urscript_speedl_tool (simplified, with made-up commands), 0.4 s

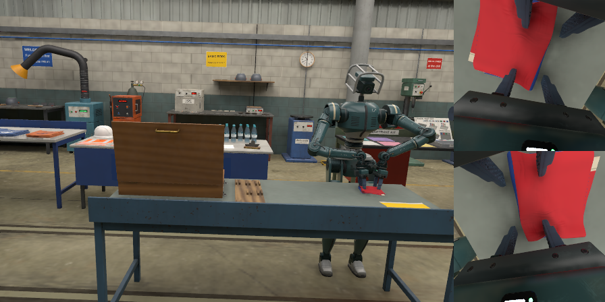R 923 657 2159, 13 99 -8, 0 -8 -100, 52. L 1017 655 2152, -15 98 -9, 1 10 100, 52. Base. Camera 663, 1 20 98, 100 -3 0

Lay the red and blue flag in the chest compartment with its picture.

right: speedl(in_tool([0.000, 0.000, 0.000, 0.00, 0.00, 0.00]), a=5)
right: rq_move(134)
left: speedl(in_tool([0.000, 0.000, 0.007, 0.00, 0.00, 0.00]), a=5)
left: rq_move(134)
set_base([0.000, 0.000, 0.000])
